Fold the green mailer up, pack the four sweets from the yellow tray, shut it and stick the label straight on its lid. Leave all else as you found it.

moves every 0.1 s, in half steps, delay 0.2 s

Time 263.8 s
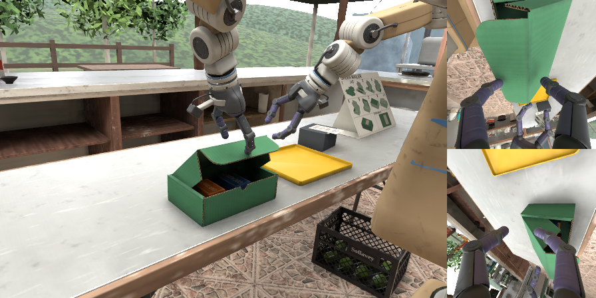C519 R536552455443578525527546415044t500469646i500530647e626474444 L510552419522590537440483578066t500542646i500459646e486464341

R459494515557420481500e448490484
R449504508565418481500e441508482
R439512501571416481500e435522480 Li500501500
R428522492572418479500e425534472
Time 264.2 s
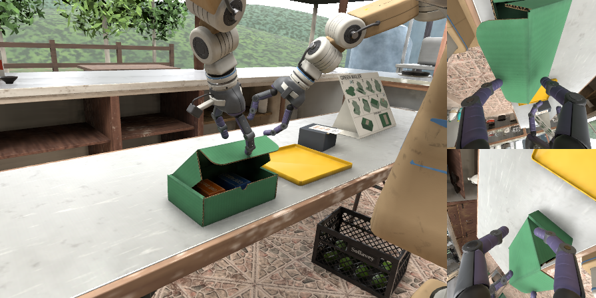C519 R528551460442580519572560467044t500469646i500530647e618469442 L510552419522590537440483578067t500542646i500458647e486464341

R421528485569424479500e420542464
R420534467557438484500e417544455
R417540450544450488500e416552445 Li500501499e503504503
R424550437530466490500e424562440
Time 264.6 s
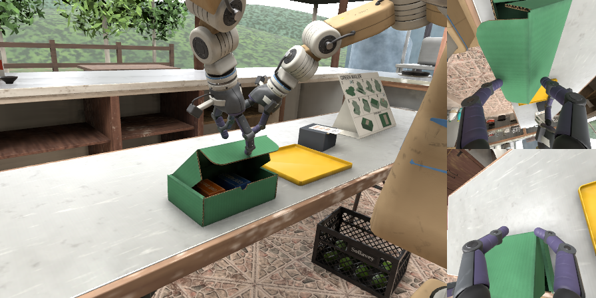C519 R511557460442578524577542548044t500469646i500530647e603474437 L510552419522590537440483578066t500542646i500459647e487464341

R433562432520476492500
R454566456511488497500
R475562491e466578452 Li500499500
R491552508501500501500e482570462
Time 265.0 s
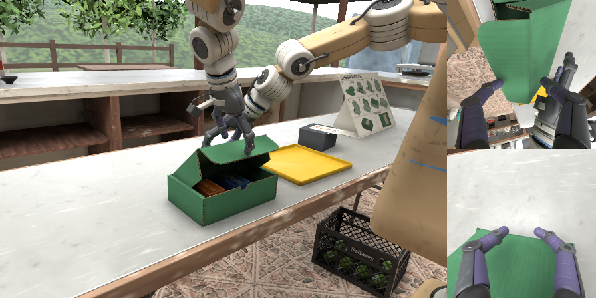C519 R496567449442577525565526571044t500469646i500530647e587486425 L510552419522590537440483578065t500542646i500460646e487464342

R501542504e489554469
R504522499e495534480 Li500499501
R506508497
hold
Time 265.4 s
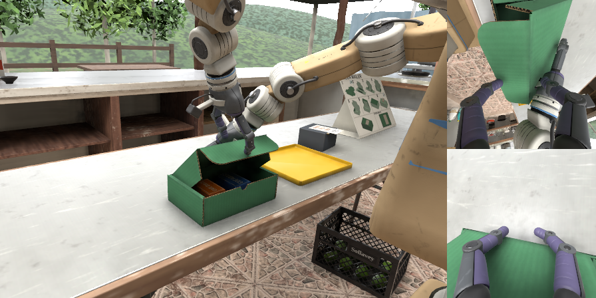C519 R492579449441577525564525573044t500469646i500530647e582498417 L510552419522590537440483578066t500542646i500459646e487464341

hold
L500514503500498500500
L499530504500496500500
L497536506
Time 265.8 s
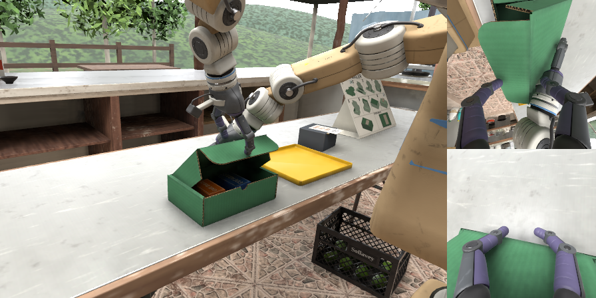C519 R492579449441577526564524573044t500469646i500530647e582500416 L510552419522590537440483578067t500542646i500459647e487464341

L496534507
L496530507
L496528507i500501500e499540507
L494524508
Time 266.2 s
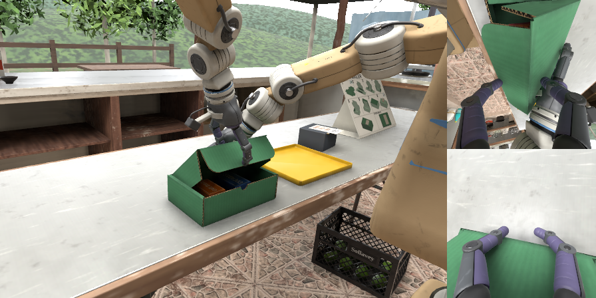C519 R492579449441577526564524573044t500469646i500530647e582500416 L509560421522590537438483577067t500542646i500458647e487469344

L493524507t500496500i500506500
L494520508t500493499i500511499
L497520506
L499520501501498501500t500496500i500512499
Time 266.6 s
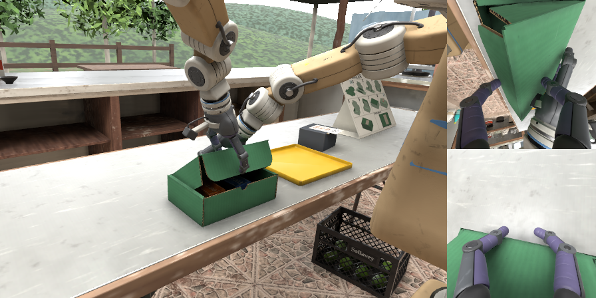C519 R492579449441577526564524573044t500469646i500530647e582500416 L507565423522590537439483577069t500542646i500456647e488475345

Ri500500499 L499520499503498503500t500499501i500509500
L501520496504500504500
L504520493507500507500t500501501
Ri500501500 L506518492507500507500t500502500i500507499
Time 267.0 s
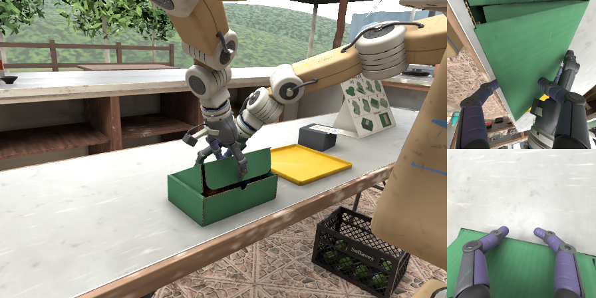C519 R492579449441577526564524573043t500469646i500529646e582500416 L507568423520590540438480576063t500537645i500457647e488478345

L506514492508500506500i500505499
L506510492507500504500t500502501i500504500
Ri500501501 L506508492i500503500
L503504494493498496500i500506500
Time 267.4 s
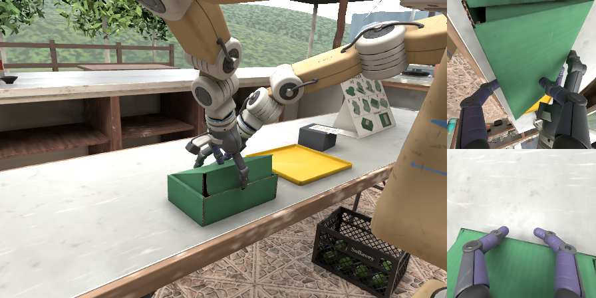C519 R492579449441577526564524573043t500469646i500529646e582500416 L508571422516588546440472575066t500539645i500457647e486479344

Ri500501501 L503504497485498490500t500496500i500510499
L501504499487500490500t500495500
hold
Lt500495500
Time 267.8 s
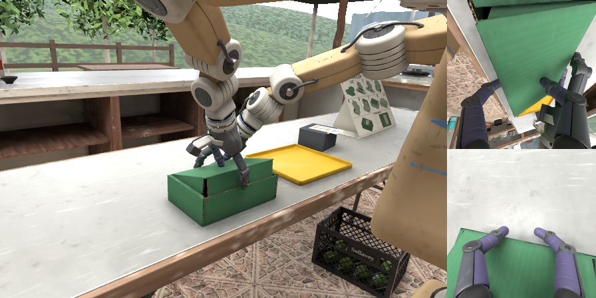C519 R492579449441577526564524573044t500469646i500530647e582500416 L508572422518589542439477576064t500540646i500459647e486480344

Lt500496500i500506500
L503502497496500499500t500498500i500504500
L503504494487500490500i500503500
Rt500500501 L504506493479500484500
L504508493479500484500t500498500i500502500
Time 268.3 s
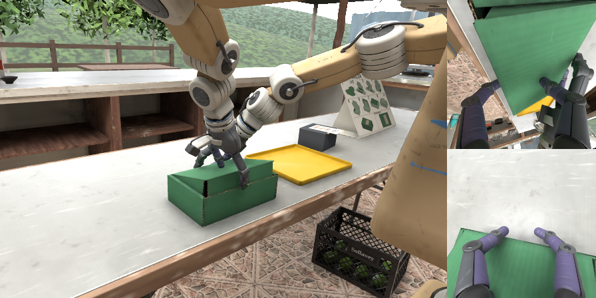C519 R492579449441577526564524573044t500469646i500530647e582500416 L508572422519589541439479576064t500540646i500459647e487480345

Ri500500499 L504508493483500486500t500498500
L504510493487500490500t500498500
Rt500500499 L504508493490500493500t500499500i500501500
L504506493t500501500i500498500
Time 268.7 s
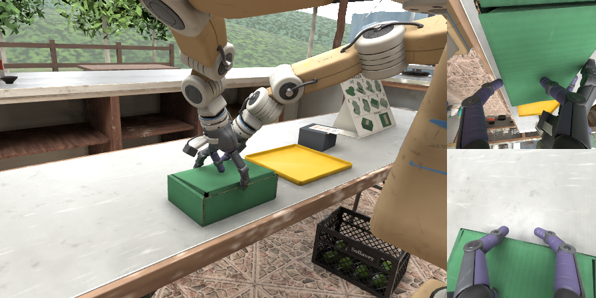C519 R492579449441577526564524573044t500469647i500530647e582500416 L509573421527591531437493578064t500541646i500460647e491484348

L504510493
Lt500501501
Ri500501501 L504508493
Lt500502501
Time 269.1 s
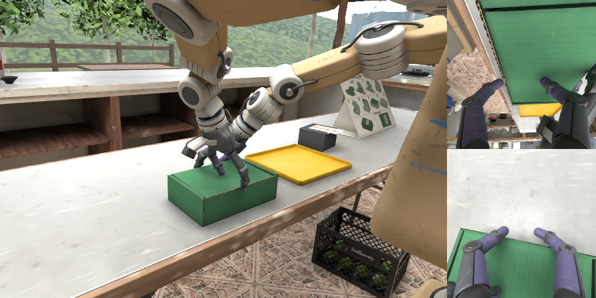C519 R492579449441577526564524573044t500469646i500530646e582500416 L509575421531591527437498578065t500541645i500460647e493486349

hold
R507498499 L504506493t500502501
R508490506499500501500 L504488493
R511478514499498501500 L504468493t500502501
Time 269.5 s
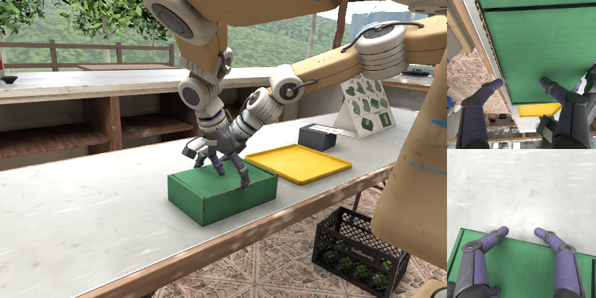C519 R492579449441577526564524573045t500469646i500530647e582500416 L509575421530591527437498578065t500541646i500459647e493486349

R514460511500498500500 L501450493499502499500
R518446496500498500500 L494444489503506506500t500499500
R526432478 L479444473511514517500
R531424466 L461444457522524528500
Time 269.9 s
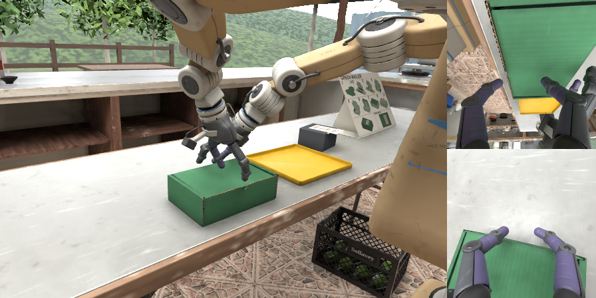C519 R494576451441577525563525574044t500469646i500530647e584496420 L509569420531591526437499578067t500543647i500459647e492481348

R540432464496504501500 L441442440531536543500
R550440468490512501500 L424442426535546558500e436430417
R567450479480524503500 L412444413535554572500e429456399
R584454488469538505500 L409446410533554580500e430476389
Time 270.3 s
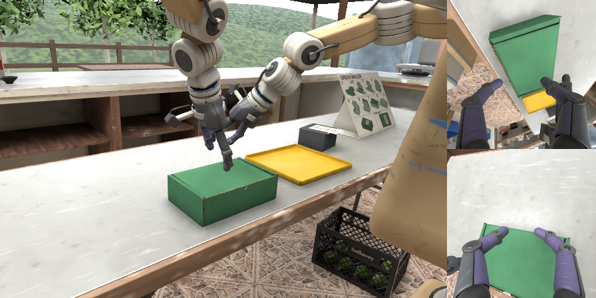C519 R501560445440576524564527572044t500469646i500530647e592483430 L498557411514591539459470586066t500542647i500459647e481467337

R603458497457552508500 L441464440521536555500e458494429
R619462504450564509500 L482486476
R636472513443576511500e607488538 L501500499
R638480515442580512500
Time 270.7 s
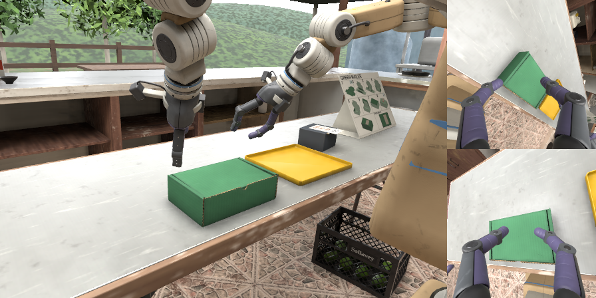C519 R519551443443579524579545541045t500469646i500530647e607477439 L482547397490582556505444583066t500542647i500459647e467460317

R592486508462554507500
R538492502484522501500 L503496497
hold
hold
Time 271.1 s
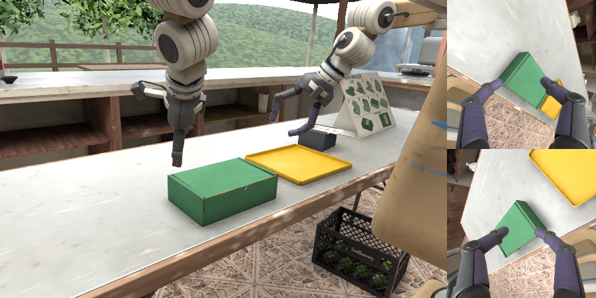C519 R541547445447582523582557489045t500469646i500530647e628475445 L483548397489582556505445583066t500542647i500459647e467460317

hold
hold
R503498497
R503500497
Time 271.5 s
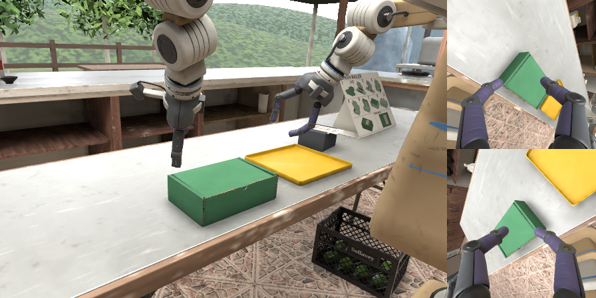C519 R541547445447582522582556488045t500469646i500530647e628475445 L482548397490583555505445583066t500542647i500459647e467460317

hold
R501498499
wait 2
R518506519487500501500t500505500i500494500
R536518540476498504500
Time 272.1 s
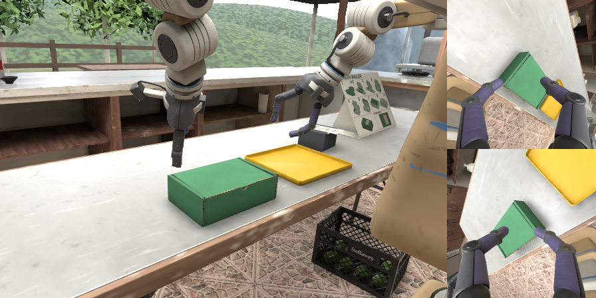C519 R542548445448582522582556488045t500469646i500530647e628476445 L482548397490583555505445583066t500542647i500459647e467460317

R553530560463494514500t500505500
R563536576456494526500t500505500i500494499
R571534584461496535500t500501500i500498499
R576534583473498538500t500504499i500493498
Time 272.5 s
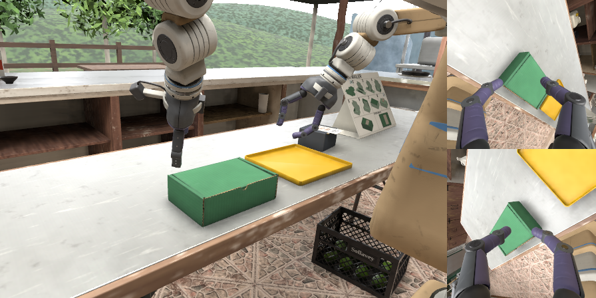C519 R547552452444583508580556481035t500474646i500525647e640480446 L482548397490583556505445583066t500542647i500459647e467460317

R579534574483500537500t500500501i500500501
R579536563491502531500t500504499i500495499
R566530544497502523500t500499500i500501500
R549522527500502514500t500501500i500501500
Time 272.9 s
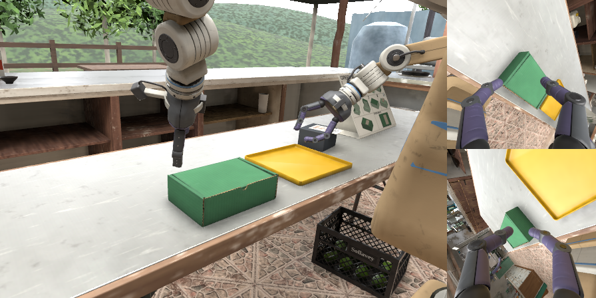C519 R560558467427568492567568470026t500477645i500520646e658491443 L483548398490583555505445583066t500542647i500459647e467460317

R525510512i500502501
hold
R499496496500500500500
hold
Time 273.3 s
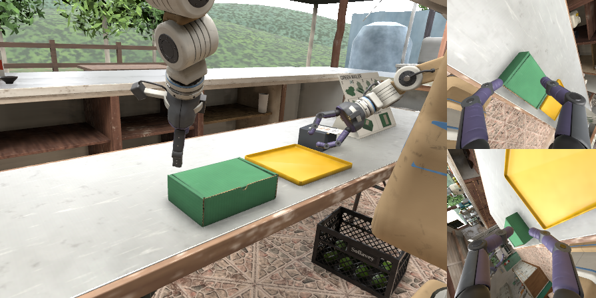C519 R573564475418557491556576467026t500478646i500521646e663496440 L482548398490583555505445583066t500542647i500459647e467460317

R500496497 B500499499
B503493499
B508482500
B513469500
